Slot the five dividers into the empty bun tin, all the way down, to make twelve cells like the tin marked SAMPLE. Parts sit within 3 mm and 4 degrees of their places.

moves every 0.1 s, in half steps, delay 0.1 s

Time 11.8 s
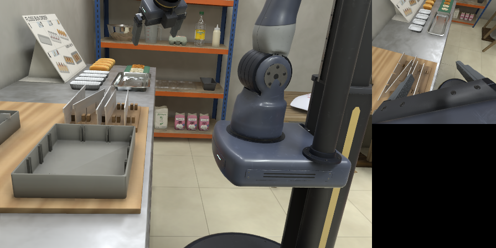C520 R477521484476573564583481553110e567446468

hold
B500503500
B500510500
B500520500
R500500497 B501530500
B501539501
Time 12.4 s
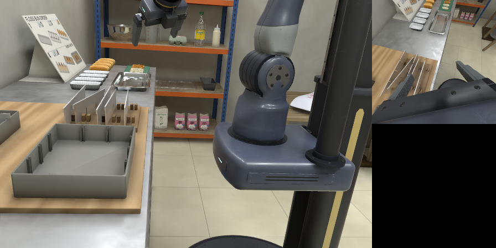C520 R478521476476573564583481553110e567446460

B501546501
B501553501
B501559500
B501564500
B501566501
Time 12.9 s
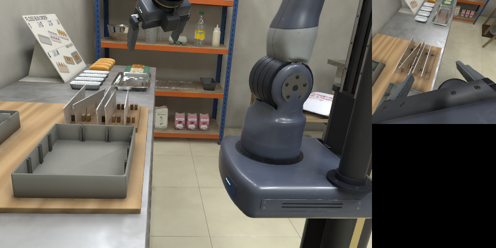C520 R480521445475573564582481553110e569446430

B501567501
B501566501
B501565501
B501562501
B501556500
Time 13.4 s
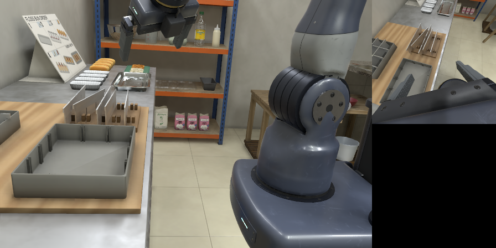C520 R483521408475573564582481554110e572446394

B501550500
B501543500
B501534501
B500525501
B500515500
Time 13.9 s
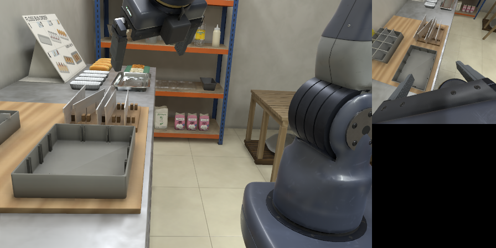C520 R484521387475573564582481554110e573446373

hold
hold
hold
hold
hold
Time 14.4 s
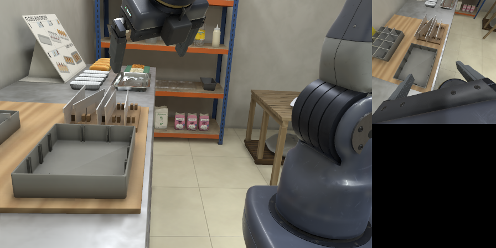C520 R484521386475573564582481554110e574446371

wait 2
R500508500e500508500
R500520500e500522500
R501534502e500534500
R500544503e499538498
R498550501e496540498
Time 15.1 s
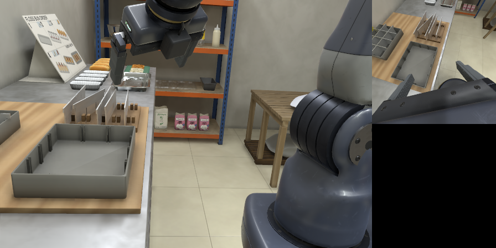C520 R484528386475573564582481554110e573452371

R500548500e497542500
R500540500e500542500
R501540502e500540500
R501540502e500540500
R500538500e500540500
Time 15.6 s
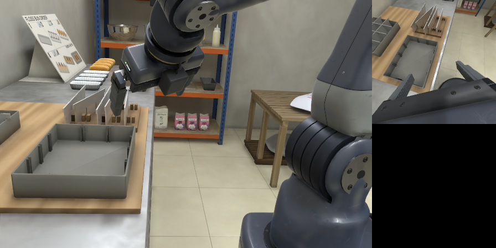C520 R484541386475573564582481554110e573463371

R498540501e500542500
R498540501e500542500
R500542500e500542500
R500540500e501542502
R501536502e503542500
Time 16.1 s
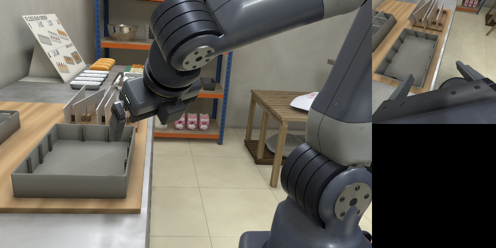C520 R484552386475573564582481554110e573475371

R501528502e507542503
R500516500e506528501
hold
hold
hold
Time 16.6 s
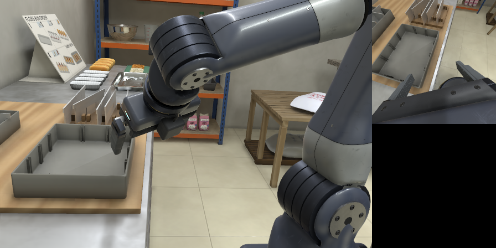C520 R484556386475573564582481554110e574481371

hold
hold
R490490517500502500460
R479476532500506503460
R465462547498510504460
R457454560498512504460
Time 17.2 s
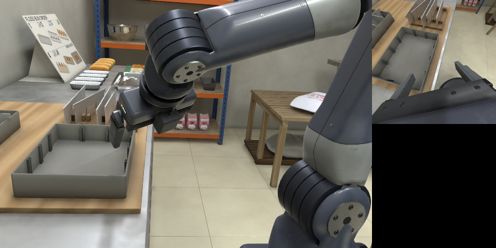C520 R481552390476573564584482551095e572481369

R451450569499512506460
R447450574499512506460
R446458576499514506460
R443468578499514506460
R442478581499514506460
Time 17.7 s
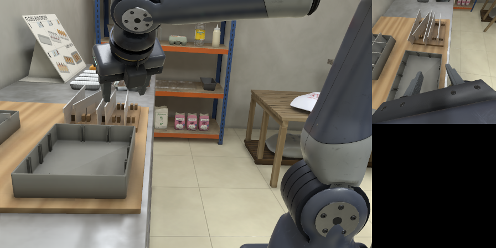C520 R467540410481573565590487541050e559480367

R440486582499516506468
R440496582500516507500
R440506582500514507500
R442514581499514506500
R442522581499514506500
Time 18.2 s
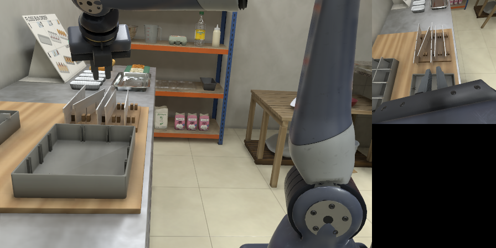C520 R451539433487574566596492527013e538483373

R444530579500514507500
R444532577500514507500
R444534577499514506500
R444534577499514506500
R446534576501512504500
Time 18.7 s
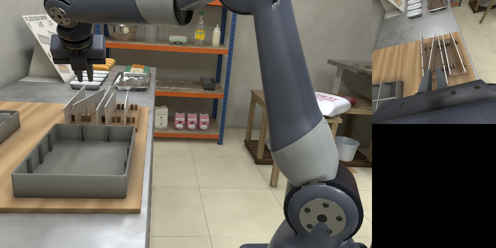C520 R436547455493574566599497514013e516493385

R450532568501508504500
R457530557500506503500
R465526547
R476520535
R485514523
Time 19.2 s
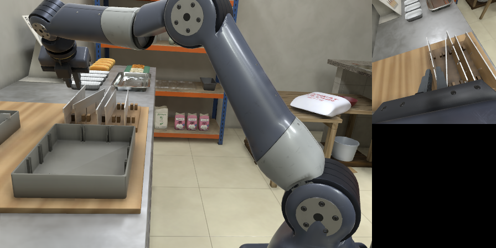C520 R424556471495575566600499507013e502506395

R493504510
R498500504
hold
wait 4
R503496498
hold
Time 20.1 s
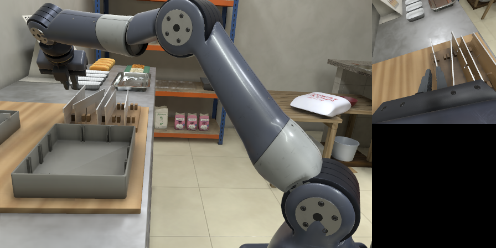C520 R423557473495574567600500508013e501508396

hold
hold
R509510506501500502500
R515524511
R514532510
R507534503
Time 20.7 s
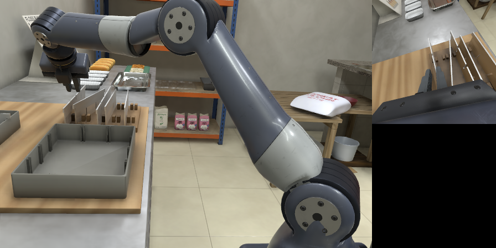C520 R425560475495574567600500508013e502507397

R502526499
R502516499
hold
hold
R500498500500500500487
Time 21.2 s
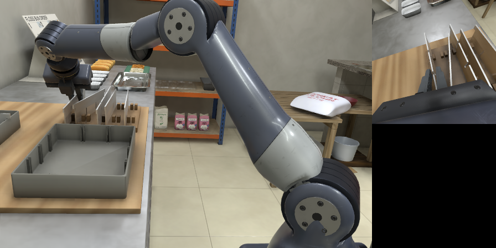C520 R425566475495574567600500508013e502507397

hold
hold
hold
hold
hold
R502476499
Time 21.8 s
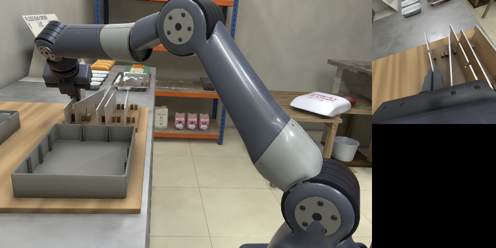C520 R425566475495574567600500508002e502507397

R503454498
R504432492
R506422481
R515438452
R526464423500500500500
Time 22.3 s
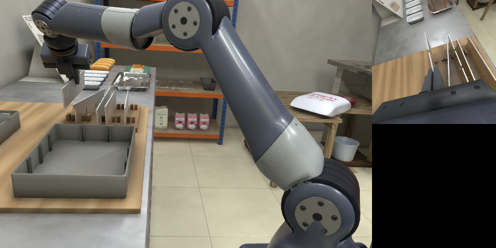C520 R426550470494574567600500508002e506503393

R529486406
R529496403497500500500
R531500402
R531500402497500500500
R528502401497502500500
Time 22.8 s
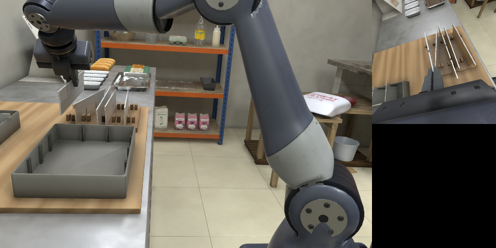C520 R433548443494575566600500508002e517491380

R529502403496502498500
R531500402
R530500400497500500500
R528502404
R527502410497500500500
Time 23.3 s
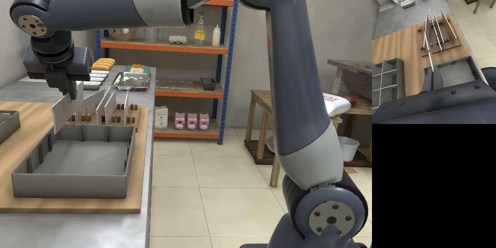C520 R441549416495576565600500508002e526486370

R523508425
R518518443
R508524467
R503524488
R502516499
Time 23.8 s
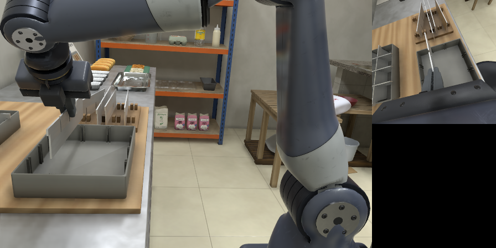C520 R444554403495577564600500508002e529485366

hold
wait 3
R502498499
hold
R500504500498500501500
R498508501
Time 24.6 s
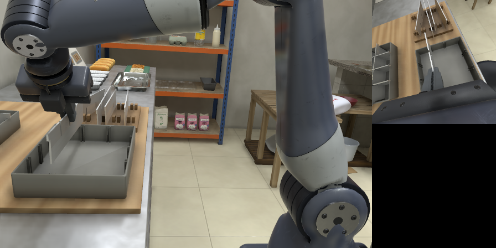C520 R444554402495577564600500508002e529485366

R498512501
R498516501
R501512504
R502508506
R502508503
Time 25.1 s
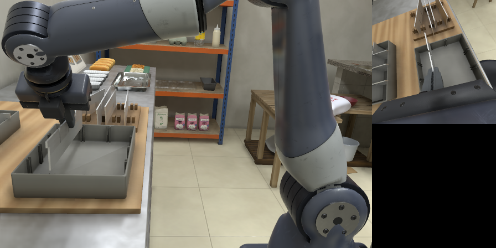C520 R444558403494577563600501508002e527486367

R500510500503500500500
R500512497506500501500
R500514497
R502508499503500500500
hold
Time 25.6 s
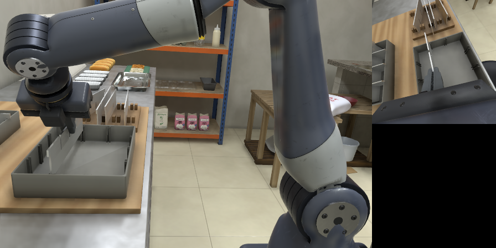C520 R444561403494575565600500508002e526486366

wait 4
R501500502
hold
hold
hold
R500510500
R502522499
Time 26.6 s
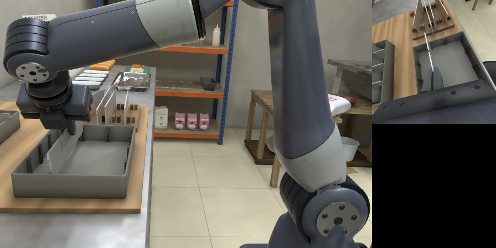C520 R444562403494575566600501508002e526486366

R502528499503500500500
R502526499
R501520502500500500500
R501512502
hold
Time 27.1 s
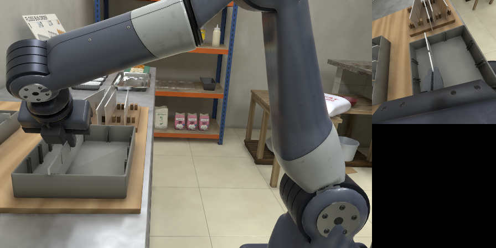C520 R444568403494574567600501508002e523487366

hold
R500504500499500498511
hold
hold
R501500502
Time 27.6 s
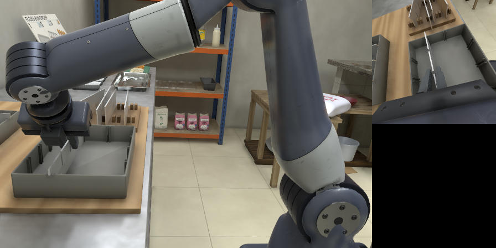C520 R444569402495574567600500508013e523488366

hold
hold
R503476500
R502454503
R501438522
R500438544500500500496
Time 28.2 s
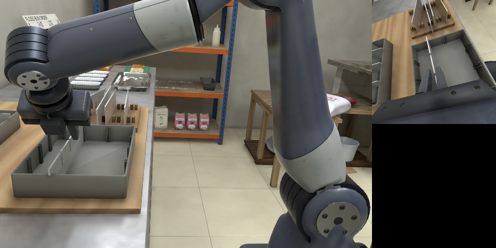C520 R444561404495575566600500508013e526486366

R502458572
R501488595
R501500605498500501500
R501502605
R501500608500500500500
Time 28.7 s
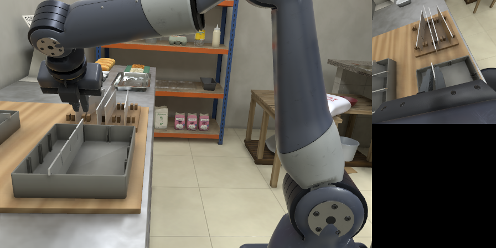C520 R444556429494575565600501508009e527486374

R501502605
R501500605500500500500
R501502605
R501502605500500500500
R501500598
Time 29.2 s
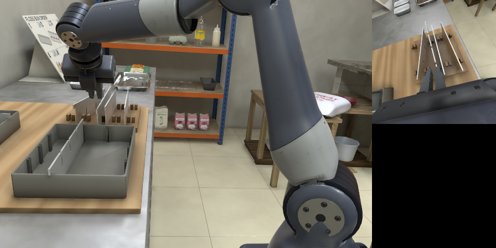C520 R445556459495576565600500508009e521490385

R500500586
R501500573
R500500552
R502498533500500500500
R502498516
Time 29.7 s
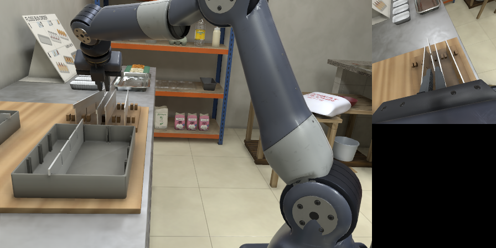C520 R445557476495576565600500508009e518495394

hold
hold
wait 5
R500500497
hold
R502498499
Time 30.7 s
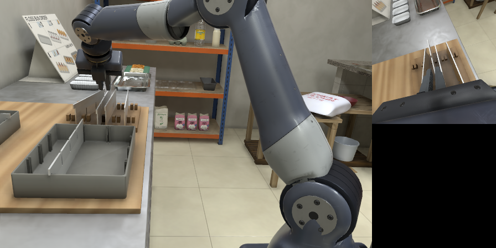C520 R445557477495576565600500508009e517495394

hold
R503500500
R500508500
R497516500500498503500
R499522498
R502522499500500500500
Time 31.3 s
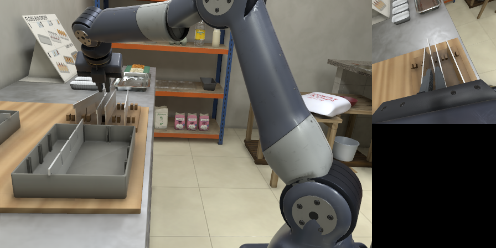C520 R444559477494576565600501508009e517495394

R500522500
R500522500
R502516499
R502510499
hold
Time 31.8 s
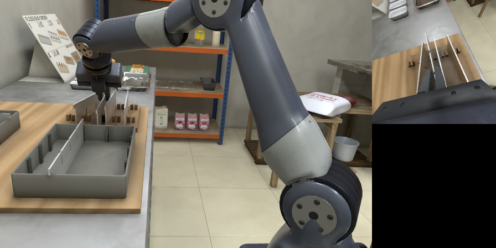C520 R444565477494576565600500508009e516496395

hold
R502498499500500500491
hold
hold
hold
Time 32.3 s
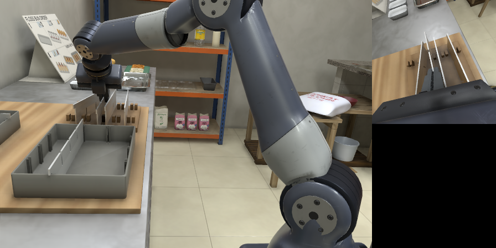C520 R444565477495576565600500508003e516496395

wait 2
R500478500
R502454499
R503432493
R504424482
R512438452
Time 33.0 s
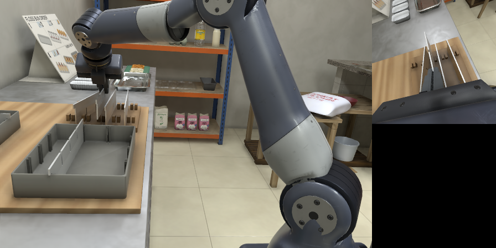C520 R444555475494576564600500508002e519494392

R519464423498500501500
R521486406
R522496401497500500500
R524500399
R522500401
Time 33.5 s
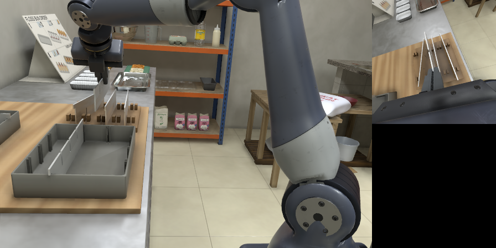C520 R449548453494577564600501508002e530486380

R522500401497502500500
R522502401496502498500
R522502401
R522500401497500500500
R522500403
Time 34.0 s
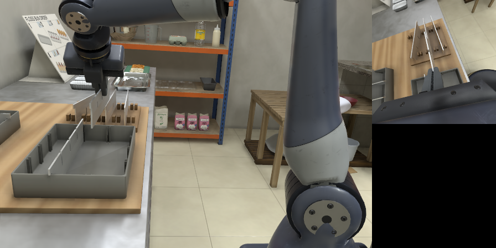C520 R455548425495578563600500508002e540482371

R521502409497500500500
R517510424
R513518442497500500500
R507524468
R502524486
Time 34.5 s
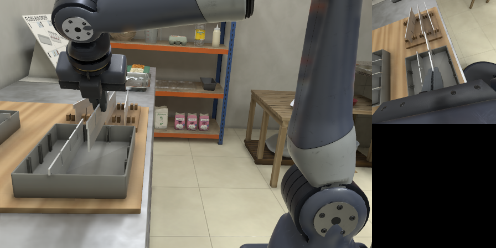C520 R459551405495579561600501508002e544481367

R500516497
hold
hold
R500498500
hold
hold
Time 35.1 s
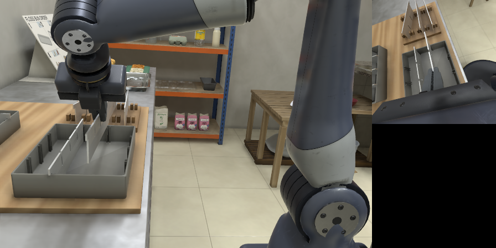C520 R459554404495579561600501508002e543481367

hold
hold
hold
R500500503
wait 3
R502504499
R502510499
R500514500
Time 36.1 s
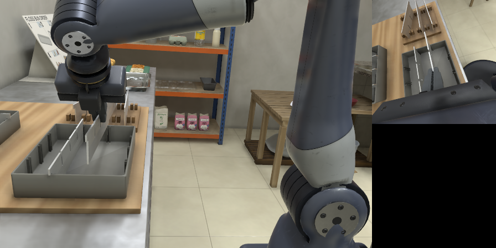C520 R459555404495579561600501508002e542481367

R500516500
R501514504
R500510507
R501508504
R501510502503500500500
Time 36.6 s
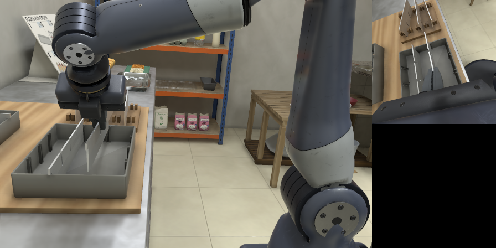C520 R459559404495579561600501508002e541482367

R500512500506500501500
R500514500506500501500
R501510502
R501504502
R501500502500500500500
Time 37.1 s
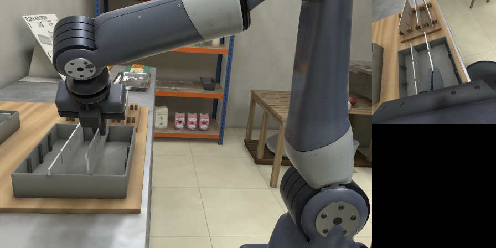C520 R459561404494577564600501508002e540482367

hold
R501502502
R501512502502500499500
R500522500
R500526500
R501526502
R501520502
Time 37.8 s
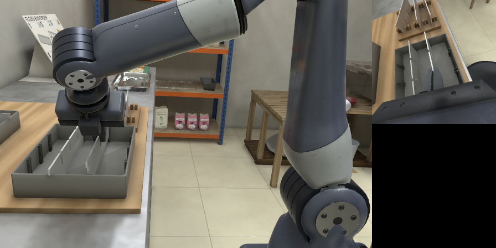C520 R459566404495576564600500508002e537483367

R501514502
hold
hold
R501506502500500500511
hold
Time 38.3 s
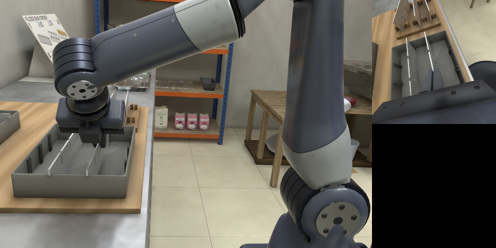C520 R459568404495576565600500508005e536483367

hold
hold
hold
hold
R500480500
R500458500
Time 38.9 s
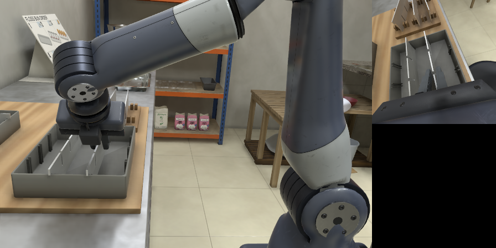C520 R459569404495576565600500508013e537483367

R493438500498504501500
R478432501498510501500
R455452503497518500500
R435480502496526498500
R437498501496526498500
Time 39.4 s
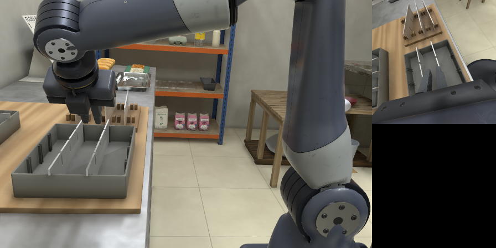C520 R452554404501578563600500498013e529485367

R450500502496520501500
R464500501497514502500
R476500500498510501500
R488500501500506500500
hold
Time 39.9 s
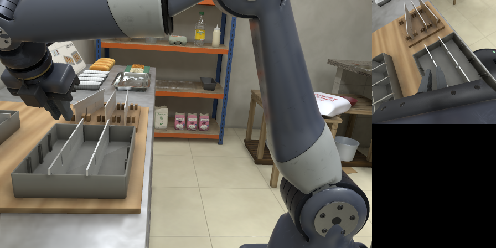C520 R440555404511579560598500482013e517491368

R501498502
hold
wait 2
B500497500
B500489500
B499477500
